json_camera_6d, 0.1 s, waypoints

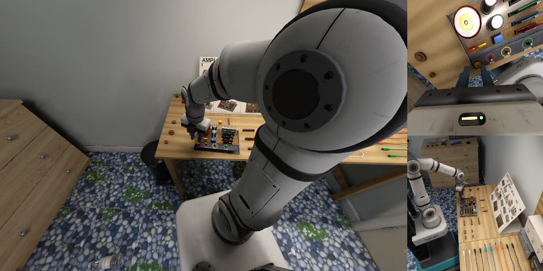R -33 12 614, -1 65 76, 90 33 -27, 27. Base. Head -14 50. Camera 552, 0 -64 -77
{"arm": {"position": [-0.033, 0.012, 0.614], "rotation": [0.430, -0.687, 0.586, 0.903, 0.332, -0.273], "gripper": 0.027}, "base": [0.000, 0.000, 0.000], "head": [-0.243, 0.874]}

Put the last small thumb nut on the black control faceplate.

{"arm": {"position": [-0.052, 0.006, 0.611], "rotation": [0.417, -0.692, 0.590, 0.909, 0.322, -0.265], "gripper": 0.030}, "base": [0.001, 0.000, 0.000], "head": [-0.235, 0.874]}
